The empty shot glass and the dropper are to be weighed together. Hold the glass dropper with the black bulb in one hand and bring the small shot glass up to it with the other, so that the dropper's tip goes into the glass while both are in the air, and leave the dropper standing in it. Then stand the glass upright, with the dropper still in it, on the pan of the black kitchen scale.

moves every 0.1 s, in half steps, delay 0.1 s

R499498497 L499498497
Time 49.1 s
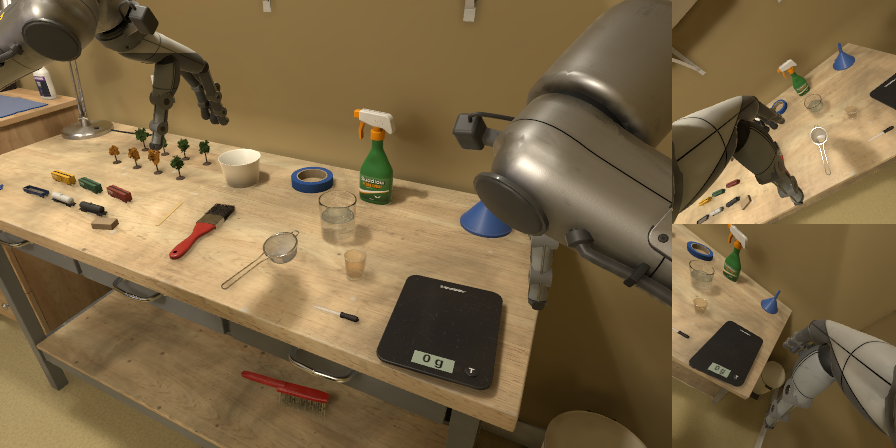C532 R550570346500600500546500589104t509490633i525612635m507613635r489613631e578554250 L445556411500600500454500411104t509510633i525388635m507387635r489387631e354548384

Li499500500m500502500
Li497500500m499521498r499511501
Li494500500m498547484r499545493
Li493500500m500557458r500562468
Lm502539455r501551444
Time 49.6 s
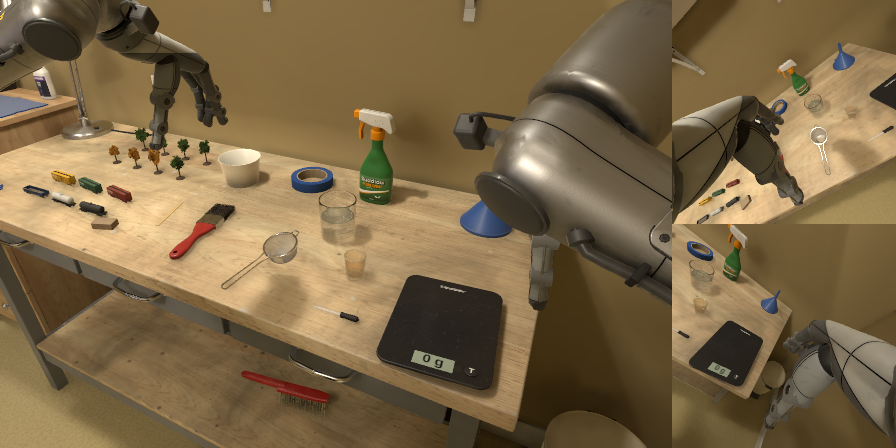C532 R550570346500600500546500589104t509490633i525612635m507613635r489613631e578553250 L445556411500600500454500411093t509510633i521388635m505414631r488407632e354548384

Lm502515470r502522452
Lm501503488
Lm500501494r500499492
Lm500500495
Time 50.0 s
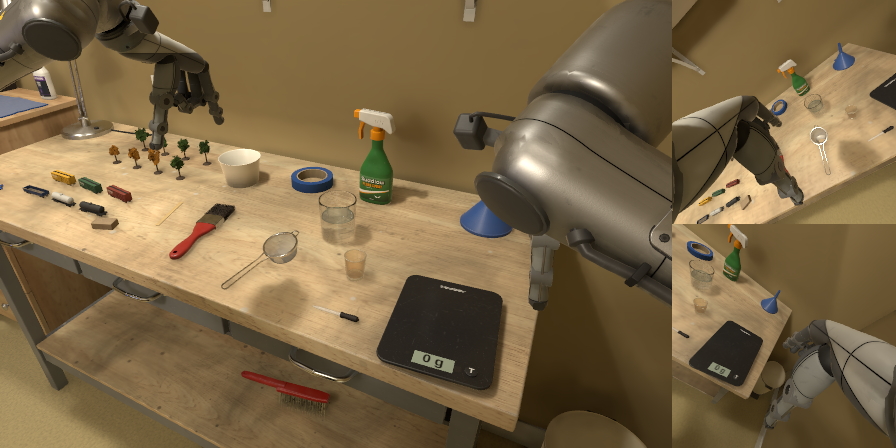C532 R550570346500600500546500589104t509490633i525612635m507613635r489613631e578553250 L445556411500600500454500411073t509510633i517389635m507453585r489457574e354548384

hold
Rr500489501
Rr499455493
Ri501500500r499438468
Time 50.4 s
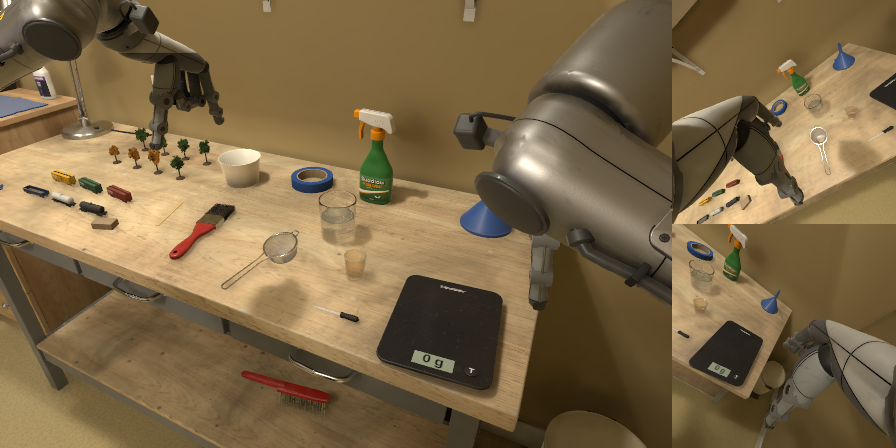C532 R550570346500600500546500589104t509490633i525612635m507613635r489610632e578553250 L445556411500600500454500411073t509510633i517389635m507453580r489456571e354548384

Rr500450443
Rr500479452
hold
Rr501500493
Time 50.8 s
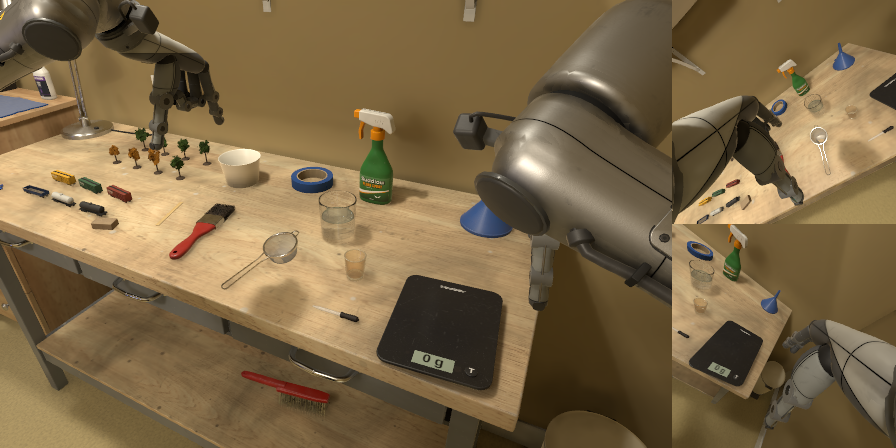C532 R550570346500600500546500589104t509490633i526612635m507613635r488543578e578553250 L445556411500600500454500411073t509510633i517389635m507453580r489456571e354548384

Rt500502501i500499500 Lt500498501i499501500
R494504508501498503500t501506501i500496501m500496500r501500499 L504506495t501494501i500504501
R488512525503496508500t501509501i500493500m500493500 L515520492t502491500i500506500
R482524542503492512500t502510500i500491500m500490500 L529536490502500501500t502490500i500507499
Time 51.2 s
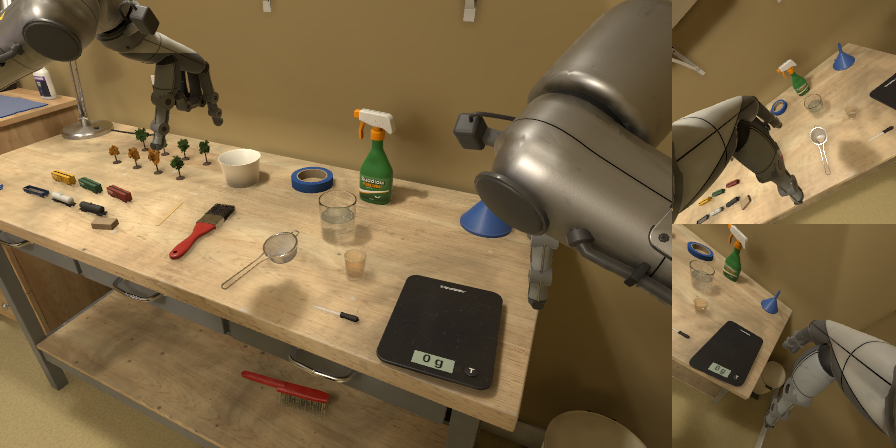C532 R550571347499600500546500589103t509492634i526610635m507612635r489543571e578554251 L445557411500600500454500411069t509508634i516394636m507453580r489456571e355548385

R478532556504490515500i500490500m500490500 L540548486i500507499
R474538565507488519500i500490500m500490500 L548556483501500503500t501495499i500507499
R471540570508488521500t500502499i500490500m500490500 L552562480t501493499i500509496
R470540572508488521500t501506500i500496500m500495500 L554562479502500501500t502491496i500510493
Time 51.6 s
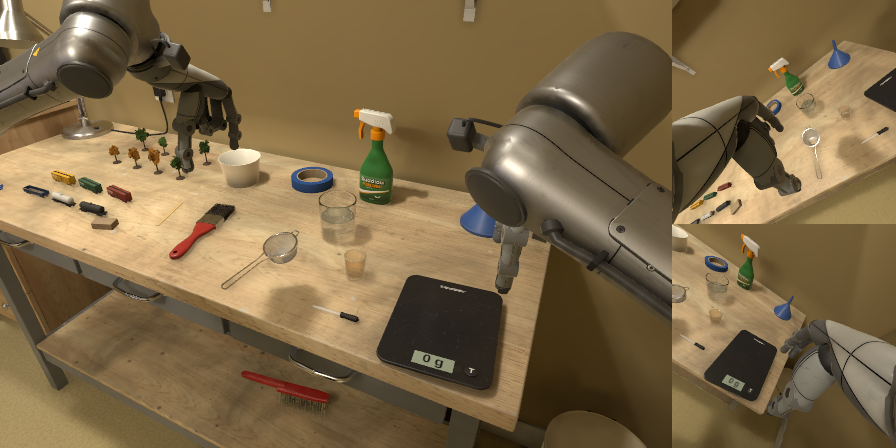C532 R545577359488599502539503592079t511503634i526597636m506599635r489544571e576561259 L454566409499600500454500411053t511497634i516403635m507453580r489456571e361553386

R470542572508486521500t501505500i500496500m500495500 L554562479502500501500t502490492i500510490
R469542574508486521500t501504500 L552564478501500503500t502491490i500509492
R469542574509488522500t501504500 L552564478t502491493i500509496
R469542574509488522500t500502500 L554564479502500501500t502491496i501509499
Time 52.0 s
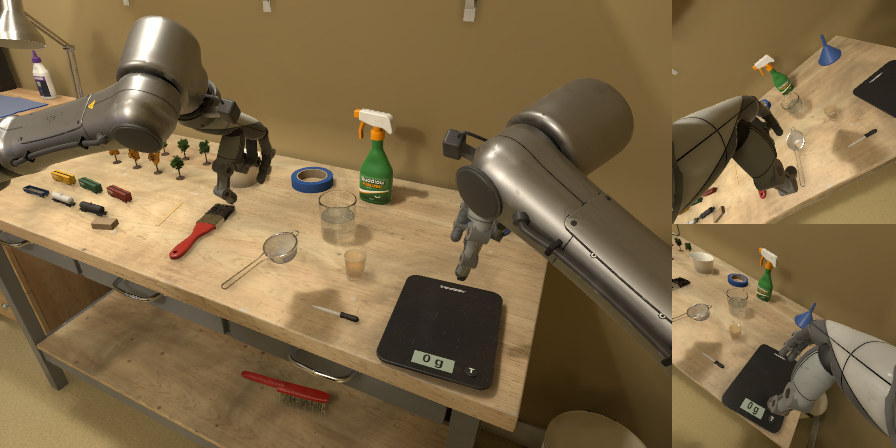C532 R538586375472596503529506596067t512508634i526590636m506591635r489544571e572570270 L466580405497600501454499411033t514484626i517418625m507453580r489456571e372561387

R469542574508488521500t500508500i500496500m500496500r500500498 L554562479504500502500t502492499i501505500
R469542574508488521500t500502500i500500499m500499500r500499500 L554562479i501504500
R469542574509488522500t500505500i500498500m500498500r500499500 L552564480502500501500t501496500i500502500e551532491
R469542574509488522500t500498500i500502500m500501500r500500501 L552564480502500501500t499506501i500501500e547532489
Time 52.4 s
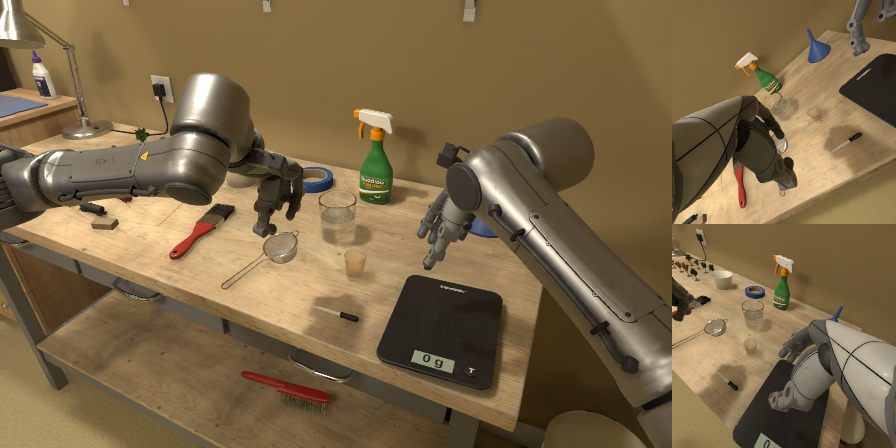C532 R531596391456590503519506598058t513514634i526588635m506588635r489543570e565578281 L478594401495600502454500411019t516475622i518426624m507453580r489456571e383569386

R469542574508488521500 L554562479502500501500t500499499i501506498m500500499r500500499e551532486
R471542575508488521500 L554562479502500501500t500498500i500501500m499500500r501500500e552532485
R469542574508490521500 L552562480502500501500i500501500m499500500
R472538569507490519500 L546556482t500494499i500503499m500500498r500500499
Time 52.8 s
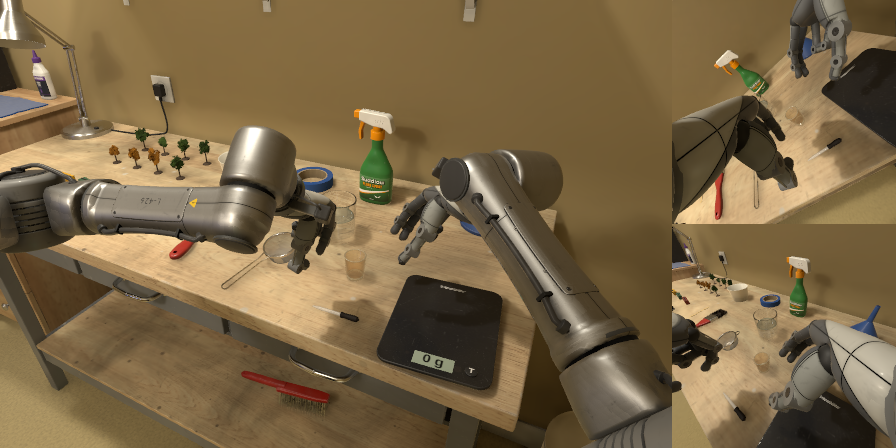C532 R524605407441581501508504600061t512512634i526589635m506589635r489543571e554583294 L490608398493600503454500411016t516474622i518430623m507453580r489456570e394575384

R474532559506492516500 L538546485502500501500t500498500i499498500m501500501r500500501
R480524546506494512500 L528536487
R485518533505496509500 L521526488
R489508519504498506500 L513514491
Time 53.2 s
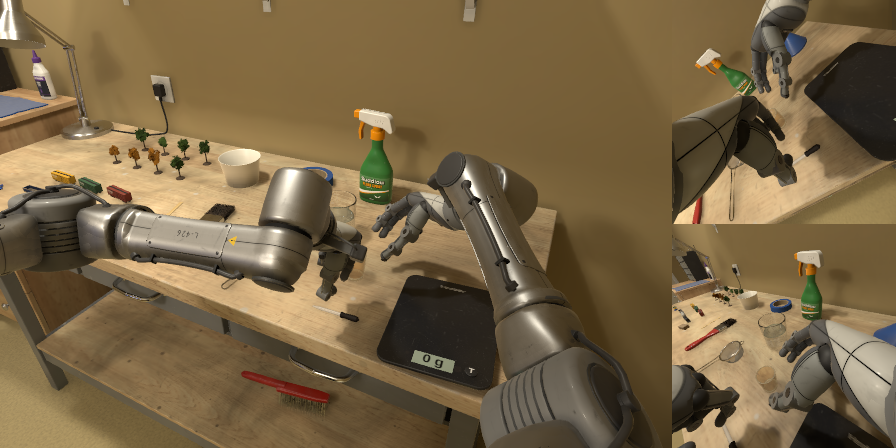C532 R519612420431573499500502600061t512512634i526589635m506589635r489543571e541583307 L499619395492600504454499411014t516471622i518428623m507453580r490456571e402581380

L506504496
hold
hold
hold
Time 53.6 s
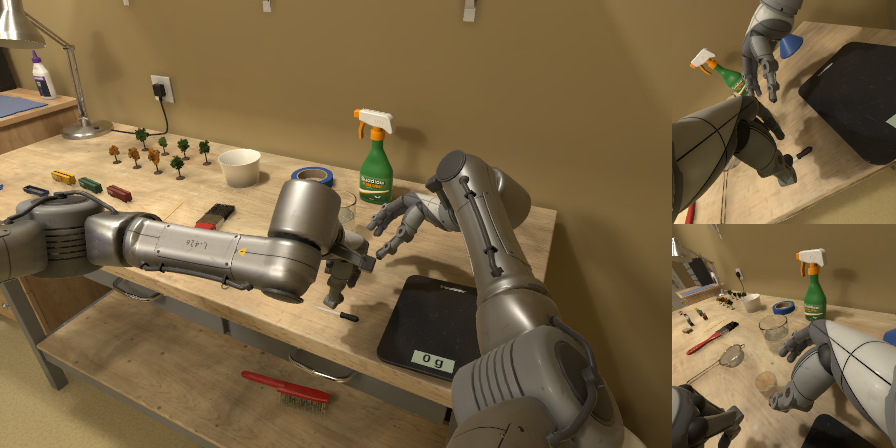C532 R517614423429570499499500600061t512512634i526589635m506589635r489543571e538582311 L501621394492600504454500411015t516471622i518427623m507453581r490456572e404582379

hold
hold
R496496494 L496496498
hold
hold
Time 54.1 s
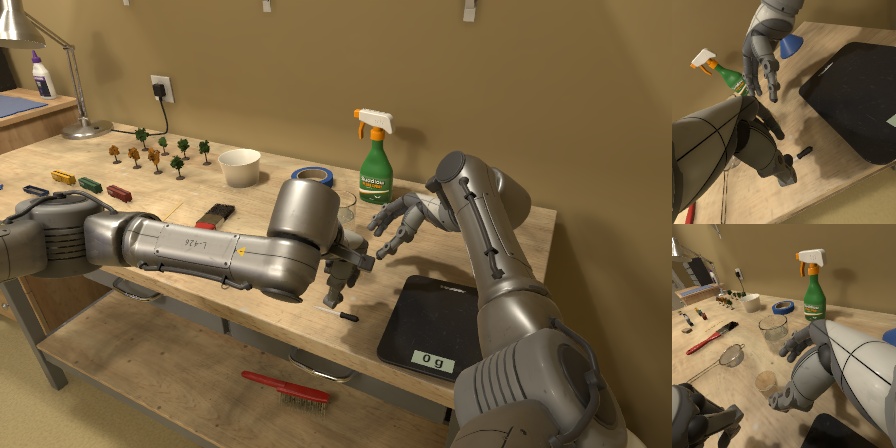C532 R517614422429571499499500600061t512512634i526589635m506589635r489543571e538582310 L500621394492600504454500411015t516471622i518427623m507453581r490456572e404582380

R497496496
hold
R495500497t500502500i500498500m500498500 L499500497t500498500i500501500
R487510498i500499500m500499500 L499516497t500499500
R478524500t501510499i500496500m500496499r500500498 L502532496t500496499i500504499m500500498r500500499
R472532502t500503500i500497500m500498500r500501500 L504544497t500499500i500501500m499500500
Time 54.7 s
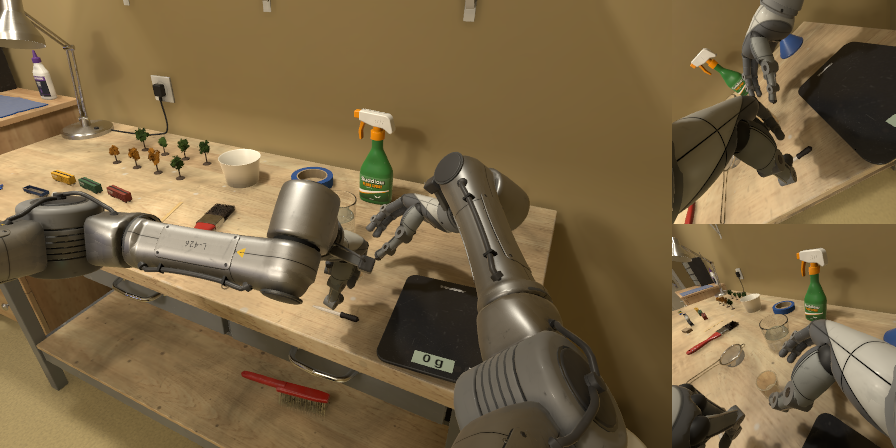C532 R516614422429571499499500600059t512513634i526588635m506588635r489543571e538583310 L501622394492600504454500411013t516470622i518428623m507453581r490456572e404583379

R470536503t500505500i500497500m500497500r500501500 L505546498t500499500i500501500e506516492
R469534501t500497500i500499500m500500501r500500501 L504538497t500495499i500504499m500500499r500500499e503514493
R472526498 L501528498t500499500i500500501m500499500r500500501
R478518496i500501500 L499520497t500501501i500500501
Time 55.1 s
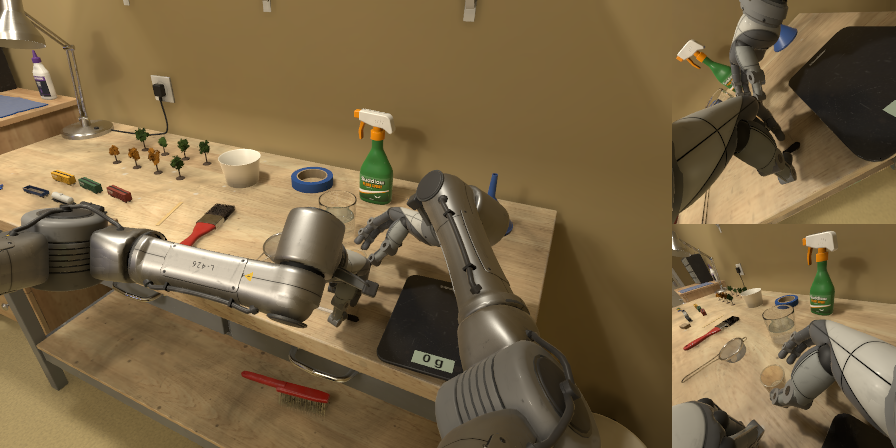C532 R510622423429571499499500600050t513518634i526585635m506585635r489544571e534587311 L502632394492600504454500411009t517467622i518430623m506453580r490456571e405586378

R479514497 L498516499m500500501
R486508496 L498508499
R495502497 Lt500501500
hold
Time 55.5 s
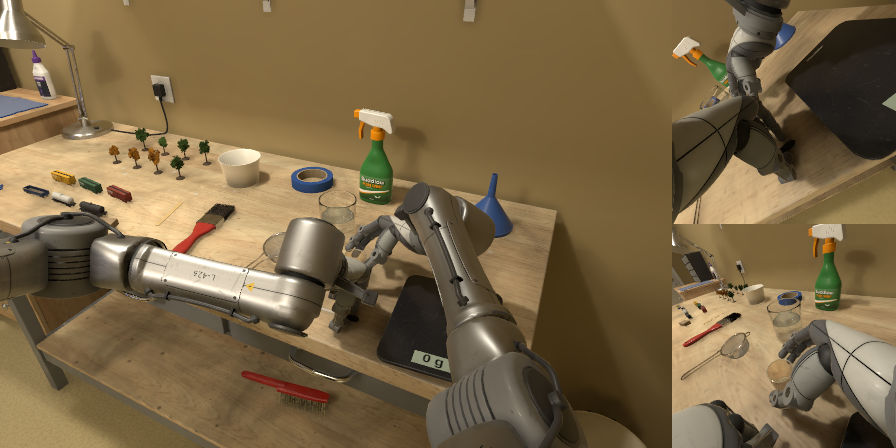C532 R507626423429571499499500600054t513516634i526586635m506586636r489544571e533589310 L502634394493600504454500411010t517468622i518430623m507453580r490456572e404588377

hold
Lt500501500
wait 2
Li500499502
L497506496
Lt500501501i499499502
hold
Li499499502
R499498497t501503500i500497500m500496499 Lt500497500i500502501
Rt501505500i500495500m500494499 Lt501495500i501504501
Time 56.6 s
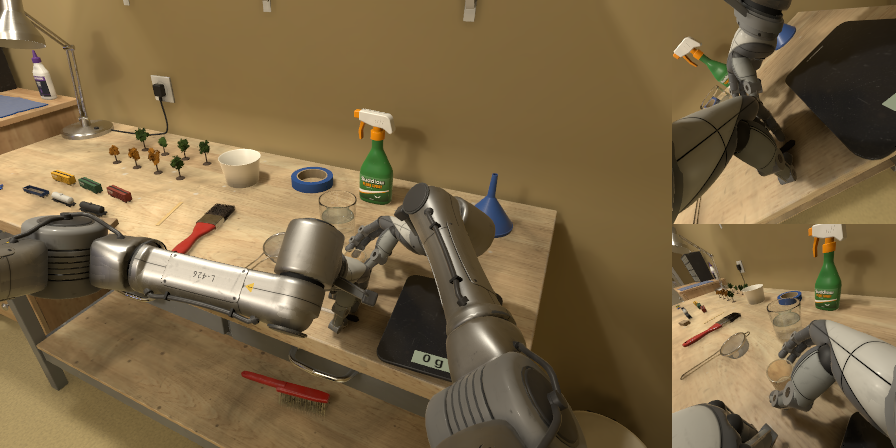C532 R507626423429571499499500600054t513516634i526586635m506586636r489544571e533589311 L502634394493600504454501411011t517469622i518430623m507453580r490456572e404588377

Ri500495500 Lt501495500
Rt501504500i500495500m500496500 Lt501495500i501505500
Rt500503500i500495500m500496500 L497508496t501495500i500505500
Rt500503500i500495500m500496500 Lt501495500
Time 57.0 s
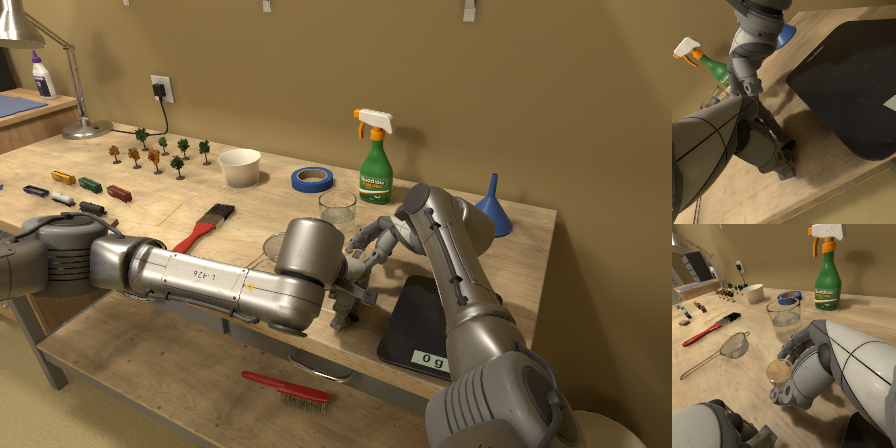C532 R507626423429571499499500600043t514520634i526580635m506580635r489544571e533589311 L502634394493600504454501411004t517463622i519433623m507453580r490456572e404588377

Rt500503500i500495500m500496500 Lt501495500i500504501
Rt501503500i500495500m500496500
R499498497t500500501i500495500m500496500 Lt500499500i500500501
Rt500499500i499500500m500499500 Lt500497499i500502499m500500499r500500498
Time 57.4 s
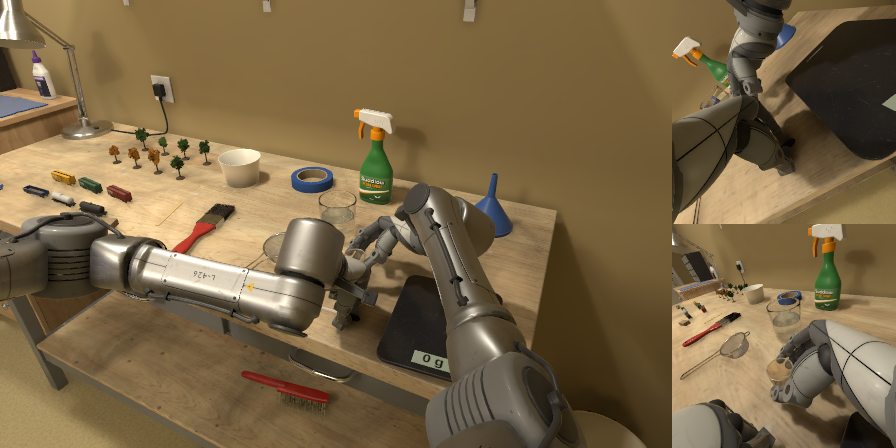C532 R507626423429571499499500600035t514523634i526574635m506575635r489544571e533589311 L502634394493600504454501411000t518459622i519437623m507453580r490456572e404588377

Rt500505499i500499499 Lt500494498i501505498m500500497r500500497
Rt501510498i500497499m500498499r500500497 Lt500493497i501506497m500500496r500500497
Rt501513498i500495499m500496499 Lt500493498i501506498r500500497
Rt501511498m500495498r500500497 Lt500494498m500500497r500500497
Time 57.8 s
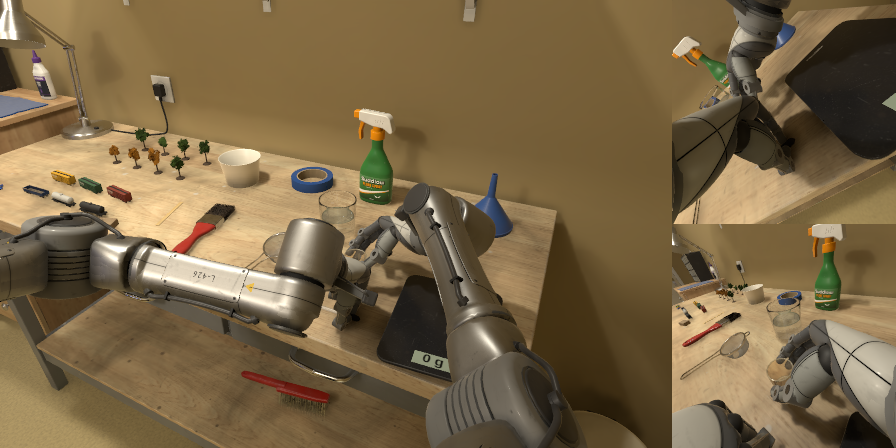C532 R507626423429571499499500600034t514523634i526573635m506574635r489544571e533589311 L502635394493600504454500411000t518458622i519437622m507453577r490456569e404588377

Rt501511498i499493498m500494498r500500497 Lt500494498m500500497r500500497
Rt501511498r500500497
Rt501511498i499494499r500500497 Lt500494498m500500497r500500497
Rt501511498r500501497
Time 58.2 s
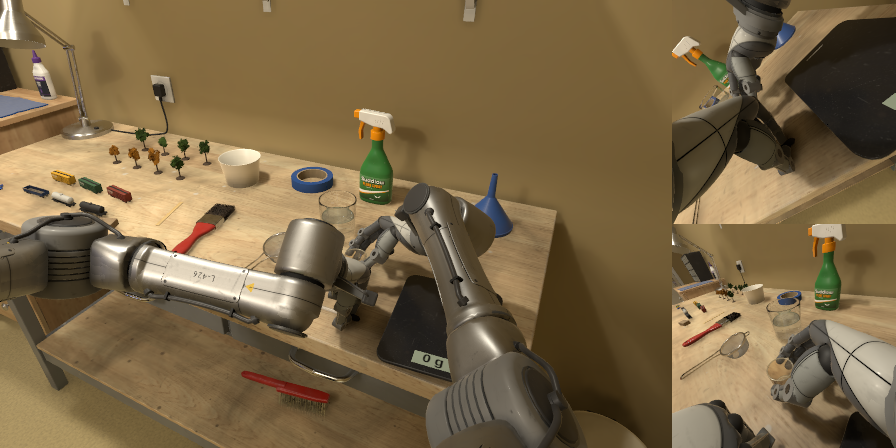C532 R507626423429571499499500600033t514524634i526572635m507573635r489544566e533589310 L502635394493600504454500411000t518458621i519437622m507453573r490456565e404588377

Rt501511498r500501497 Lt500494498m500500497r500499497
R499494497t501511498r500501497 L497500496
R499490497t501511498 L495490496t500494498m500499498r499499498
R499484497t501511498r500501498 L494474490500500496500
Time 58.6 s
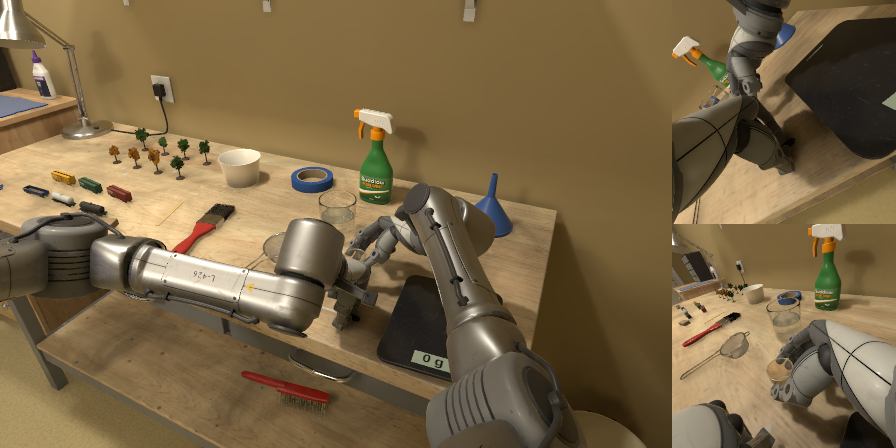C532 R507626423429571499499500600033t514524634i526573635m507573635r489545562e533589310 L502635394493600504454500411000t518458621i519437622m507453570r490455562e404588377

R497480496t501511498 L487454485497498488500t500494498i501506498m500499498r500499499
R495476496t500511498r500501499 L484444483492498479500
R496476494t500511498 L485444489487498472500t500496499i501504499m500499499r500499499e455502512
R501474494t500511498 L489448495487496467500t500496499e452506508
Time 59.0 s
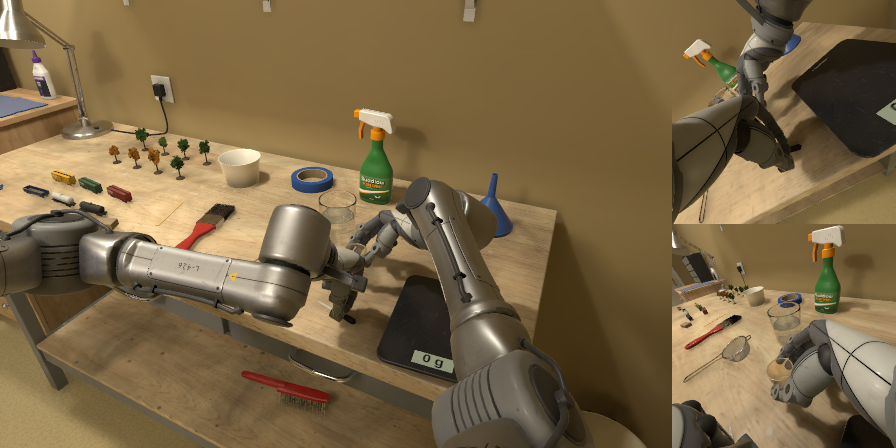C532 R507622423429571499499500600033t514524634i526573635m507573635r489546560e534588310 L500627391501600502455502411000t519454620i520441621m507452568r489454561e399588378

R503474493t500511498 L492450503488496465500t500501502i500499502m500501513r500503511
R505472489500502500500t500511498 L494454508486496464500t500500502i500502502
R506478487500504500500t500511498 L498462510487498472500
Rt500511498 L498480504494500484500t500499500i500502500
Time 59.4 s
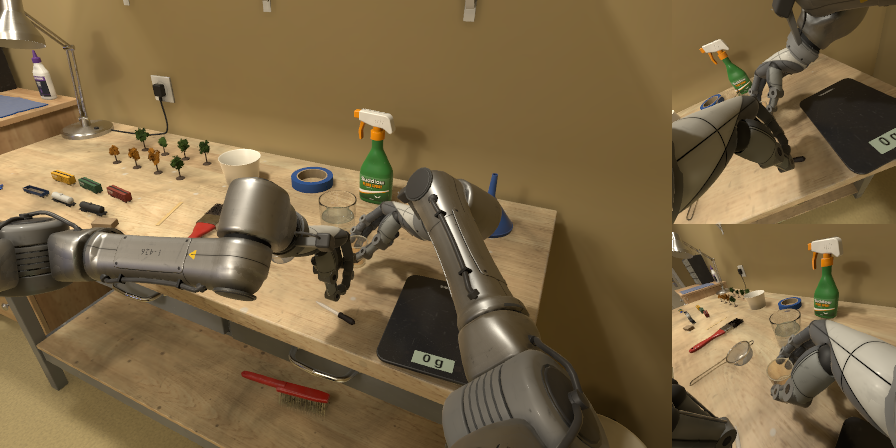C532 R508617422429571500500500600033t514524634i526573635m507573635r489546560e537587309 L500616391526596493458505409000t519455622i520441624m507453578r489457569e389591379

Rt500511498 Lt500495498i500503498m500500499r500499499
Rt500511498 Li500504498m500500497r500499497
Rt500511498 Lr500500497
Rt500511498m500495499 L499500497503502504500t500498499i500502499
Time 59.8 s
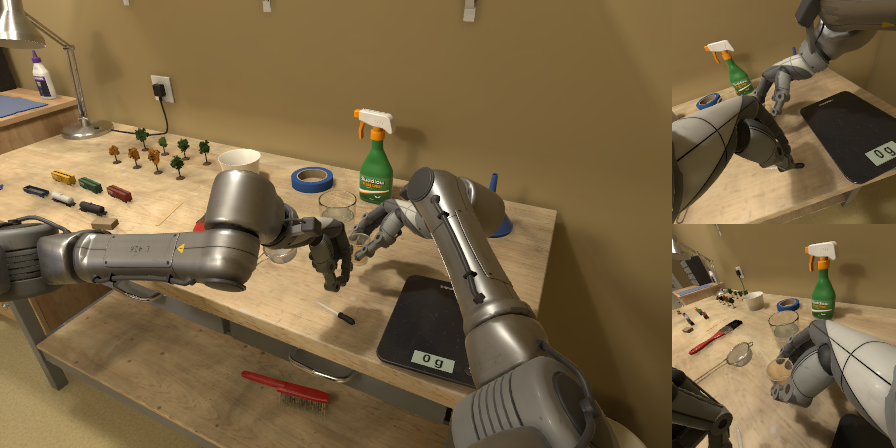C532 R508616422429571501501500600033t514524634i526573635m507573635r489546560e538588308 L500614392533594490459505409000t519454623i519442624m507453579r489456570e386592379

Rt500511498 L501504498505506509500t499505500i500496500m500500501r500500501
Rt500511498 L504512497508512515500t498512500i499490500m500500502r500500503
Rt500511498 L505518498510516520500t498513500i499489500r500500503
Rt500511498 L505520498513518524500m499500502
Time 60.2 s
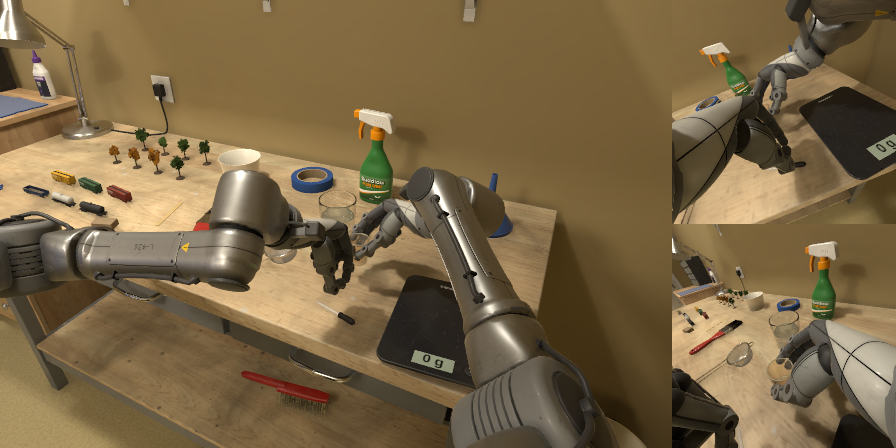C532 R508616422429571501501500600033t514524634i526573635m507574635r489546560e538588308 L500615392527596492454505411000t518460622i519437624m507453579r489456569e388590379

Rt500511498 L505518498514518527500
Rt500511498 L506520496514520527500
Rt500511498 L506524496514520527500
Rt500511498 L504532497511518523500
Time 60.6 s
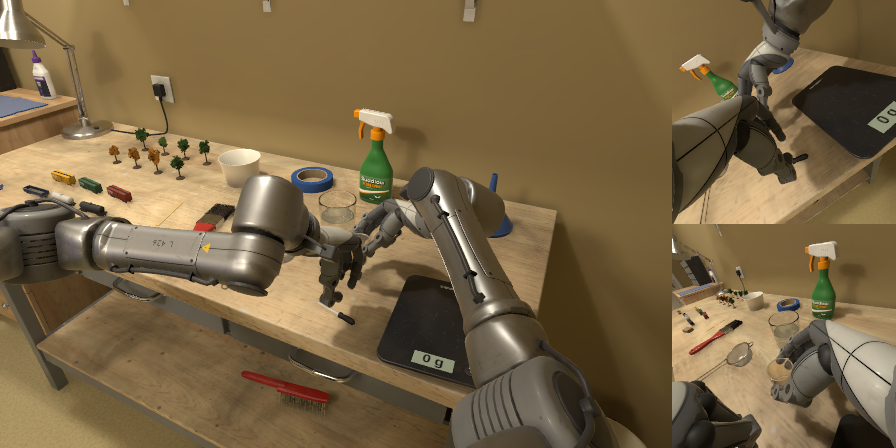C532 R508616422429571501501500600033t514524634i526573635m507574635r489546560e538588308 L501620392507600499441503419011t517468622i518430624m506453581r489456571e394585381

Rt500511498 L504542497509514518500
Rt500511498 L502546496506508510500e514508493
Rt500511498 L499542497
Rt500511498 L498534499502500501500
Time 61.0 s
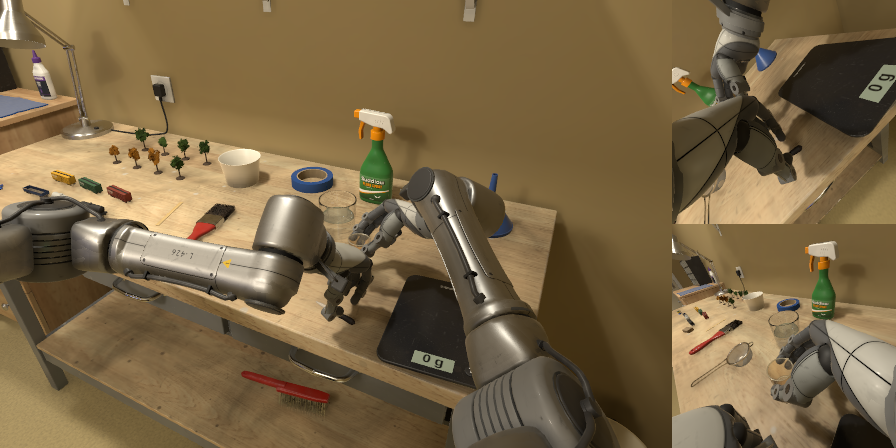C532 R508616422429571501501500600033t514524634i526573635m507574635r489546560e538588308 L501629392494600505433500426011t517468622i518430624m506453581r489456571e398584380

Rt500511498 L498526499
Rt500511498 L499514497
Rt500511498
Rt500511498
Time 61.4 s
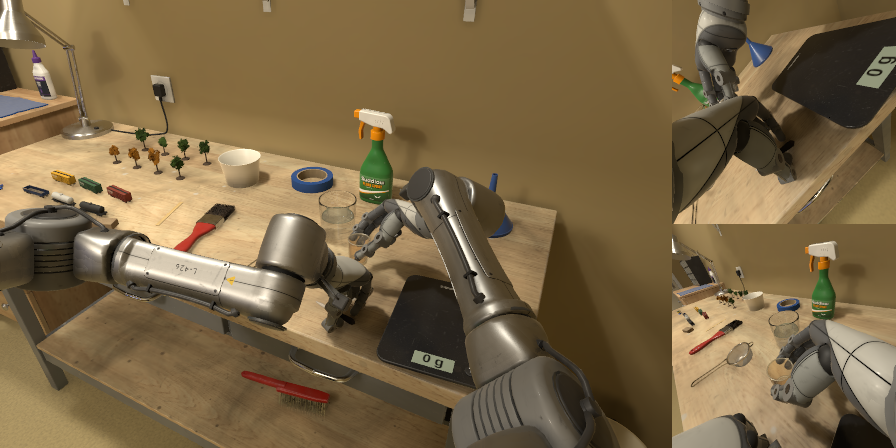C532 R508616422429571501501500600033t514524634i526573635m507574635r489546560e538588308 L501634393493600506433500426011t517468622i518430623m506453581r489456571e398587379

R499498497t500511498
Rt500511498 Lt500499500i499500501
Rt500511498 Lt501496500i500503501
Rt500511498 Lt501495500i500504501
Rt500511498 Lt501495500i501505500
Rt500511498 Lt501495500i501505500
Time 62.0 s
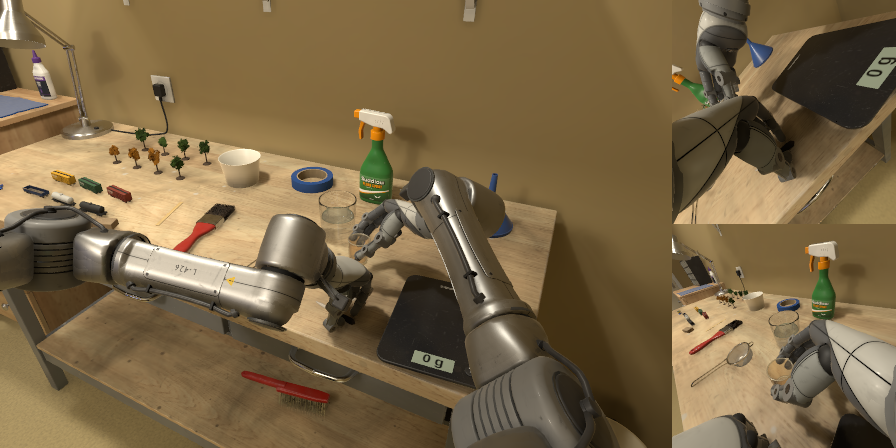C532 R508616422429571501501500600033t514524634i526573635m507574635r489546560e538588308 L501634393494600507433501426007t517465622i518431624m506453580r489456571e398587379

Rt500511498 Lt501495500i501505500
Rt500511498 L497504496t501495500i500504500
Rt500511498 Lt501495500i500504500
Rt500511498 Lt500499500i500501500
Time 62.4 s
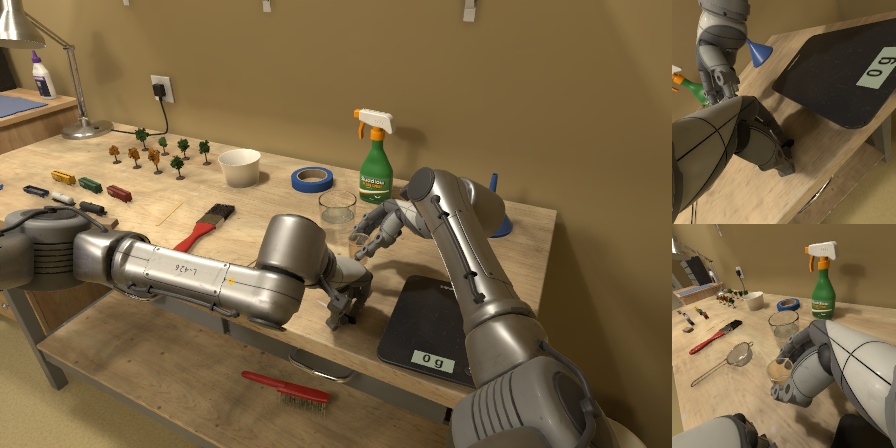C532 R508616422429571501501500600033t514524634i526573635m507574635r489546560e538588308 L501634393494600507433501426000t518459622i519436623m506453580r489456571e398587379

Rt500511498 Lt500497498i500504498m500500498r500500499
Rt500511498 Lt500494497i501507497m500500496r500500497
Rt500511498 Lt500493497
Rt500511498 Lt500493498m500500497r500500497
